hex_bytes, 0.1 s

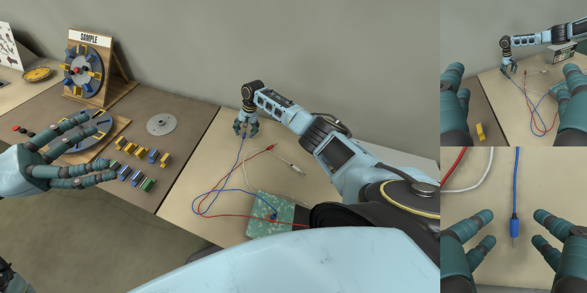R 122 590 511, -2 100 -7, -96 0 27, 46, tips 19 -31 131, 19 31 131, -19 32 131, -19 -31 131. L -241 250 179, 78 16 61, 61 4 -79, 112, tips 19 66 131, 19 -66 131, -19 -66 131, -19 66 131. Base. Camera 651, 0 81 58, 100 0 0

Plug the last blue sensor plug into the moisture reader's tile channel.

80080080D80080080096F800800800800800800800800800800800800800800800800800800000800800800800800800800800800800800800800800800
